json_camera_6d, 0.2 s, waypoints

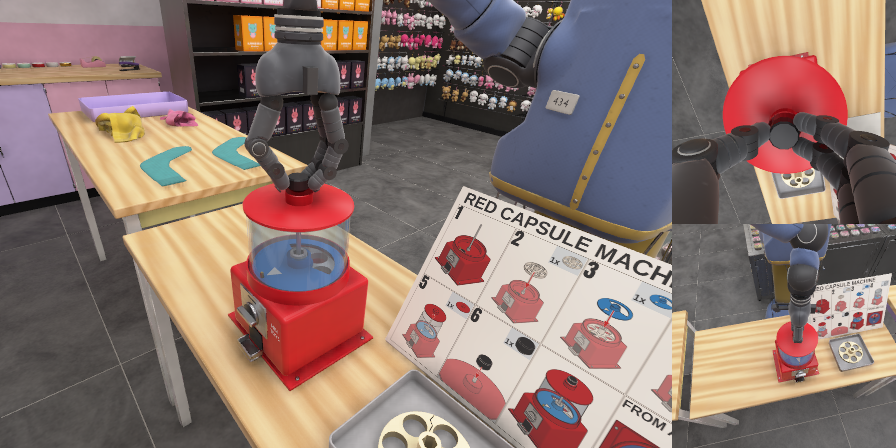R -55 -72 554, -5 88 47, 91 -16 39, 23, tips 0 -25 176, 15 19 177, -15 20 178. Camera 1243, 4 -88 -48
{"arm": {"position": [-0.055, -0.072, 0.554], "rotation": [-0.418, -0.451, 0.789, 0.907, -0.158, 0.391], "gripper": 0.023, "thumb": [0.000, -0.025, 0.176], "index": [0.015, 0.019, 0.177], "middle": [-0.015, 0.020, 0.178]}}

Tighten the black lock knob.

{"arm": {"position": [-0.055, -0.073, 0.554], "rotation": [0.009, -0.473, 0.881, 0.999, 0.051, 0.017], "gripper": 0.008, "thumb": [0.000, -0.011, 0.171], "index": [0.015, 0.010, 0.174], "middle": [-0.015, 0.009, 0.174]}}
